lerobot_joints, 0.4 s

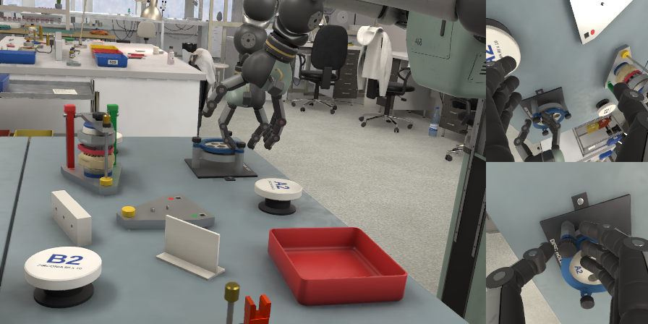R joints 98 6 -107 79 -75 10 165, 560 3 943, 1 0 -100, 100 -3 1, 29, tips 0 -24 145, 23 22 146, 0 23 147, -23 23 147. L joints 89 55 -81 107 -75 -6 -41, 598 230 1034, 35 -22 -91, 93 1 36, 109, tips 0 64 145, 23 -63 146, 0 -63 146, -23 -63 146. Torso joints 761. Base. Camera 737 1217 1241, -15 -95 -27, -99 13 8
{"right_j1.pos": 98.1, "right_j2.pos": 6.1, "right_j3.pos": -106.8, "right_j4.pos": 78.9, "right_j5.pos": -75.3, "right_j6.pos": 10.2, "right_j7.pos": 165.1, "right_grip.pos": 23, "right_thumb_x.pos": 0.0, "right_thumb_y.pos": -23.9, "right_thumb_z.pos": 144.6, "right_index_x.pos": 23.0, "right_index_y.pos": 22.2, "right_index_z.pos": 146.4, "right_middle_x.pos": 0.0, "right_middle_y.pos": 23.0, "right_middle_z.pos": 146.8, "right_ring_x.pos": -23.0, "right_ring_y.pos": 22.5, "right_ring_z.pos": 146.6, "left_j1.pos": 89.1, "left_j2.pos": 55.1, "left_j3.pos": -80.6, "left_j4.pos": 107.0, "left_j5.pos": -75.0, "left_j6.pos": -6.4, "left_j7.pos": -41.2, "left_grip.pos": 87, "left_thumb_x.pos": 0.0, "left_thumb_y.pos": 64.0, "left_thumb_z.pos": 145.1, "left_index_x.pos": 23.0, "left_index_y.pos": -62.9, "left_index_z.pos": 146.4, "left_middle_x.pos": 0.0, "left_middle_y.pos": -62.9, "left_middle_z.pos": 146.4, "left_ring_x.pos": -23.0, "left_ring_y.pos": -62.9, "left_ring_z.pos": 146.4, "t1.pos": 760.8, "forward.pos": 0.0, "left.pos": 0.0, "turn_left.pos": 0.0}

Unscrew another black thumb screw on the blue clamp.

{"right_j1.pos": 98.4, "right_j2.pos": 5.8, "right_j3.pos": -107.2, "right_j4.pos": 78.8, "right_j5.pos": -75.1, "right_j6.pos": 10.5, "right_j7.pos": 162.7, "right_grip.pos": 16, "right_thumb_x.pos": 0.0, "right_thumb_y.pos": -19.9, "right_thumb_z.pos": 144.6, "right_index_x.pos": 23.0, "right_index_y.pos": 17.2, "right_index_z.pos": 146.4, "right_middle_x.pos": 0.0, "right_middle_y.pos": 18.0, "right_middle_z.pos": 146.8, "right_ring_x.pos": -23.0, "right_ring_y.pos": 17.6, "right_ring_z.pos": 146.6, "left_j1.pos": 89.1, "left_j2.pos": 55.1, "left_j3.pos": -80.6, "left_j4.pos": 107.0, "left_j5.pos": -75.0, "left_j6.pos": -6.4, "left_j7.pos": -41.2, "left_grip.pos": 86, "left_thumb_x.pos": 0.0, "left_thumb_y.pos": 64.5, "left_thumb_z.pos": 144.7, "left_index_x.pos": 23.0, "left_index_y.pos": -62.5, "left_index_z.pos": 146.2, "left_middle_x.pos": 0.0, "left_middle_y.pos": -62.5, "left_middle_z.pos": 146.2, "left_ring_x.pos": -23.0, "left_ring_y.pos": -62.5, "left_ring_z.pos": 146.2, "t1.pos": 760.8, "forward.pos": 0.2, "left.pos": -0.1, "turn_left.pos": 0.0}
